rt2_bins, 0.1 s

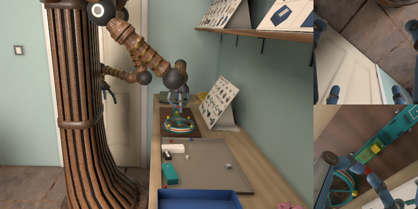R 485 182 85, 0 -4 -100, 100 3 0, 13, tips 0 -16 163, 140 0 163, 0 17 163, -140 0 163. L -117 520 0, 0 0 -100, 0 -100 0, 195, tips 0 110 179, 110 0 179, 0 -110 179, -110 0 179. Base. Camera 337 -1375 611, 0 95 -31, 100 1 2

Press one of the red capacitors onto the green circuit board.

0 128 130 120 128 128 128 242 128 128 128 128 128 128 128 128 128 128 128 128 128 128 128 128 128 128 0 128 128 128 128 128 128 128 128 128 128 128 128 128 128 128
